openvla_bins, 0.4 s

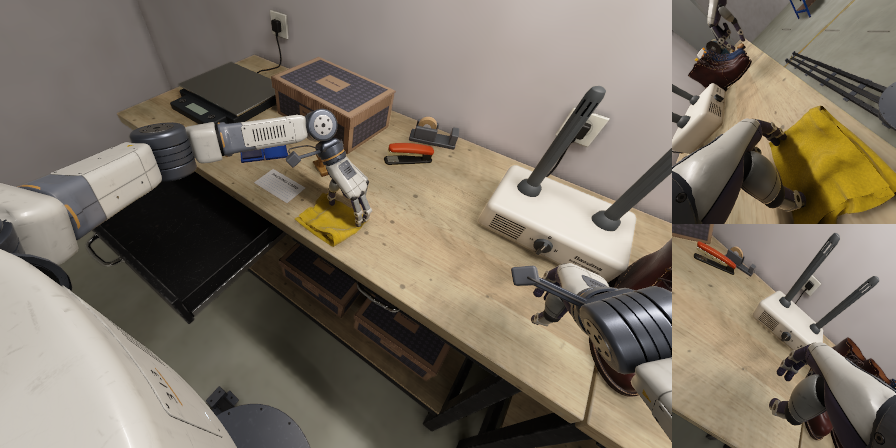R 346 137 520, 1 57 82, 55 -69 47, 34, tips 15 22 125, 24 71 125, 6 71 125, -10 40 66, -21 39 60. L 26 -35 802, -2 64 77, -74 -53 42, 81, tips 15 1 124, 24 -96 126, 6 -95 125, -10 -40 66, -22 -39 60. Base. Camera 1510, 3 -64 -77

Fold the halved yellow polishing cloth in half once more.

128 128 128 128 128 128 89 128 128 128 128 128 128 128 128 128 128 128 128 128 128 128 126 127 130 128 128 128 255 128 137 125 128 122 127 128 118 127 128 128 128 128 128 128 128 128 128
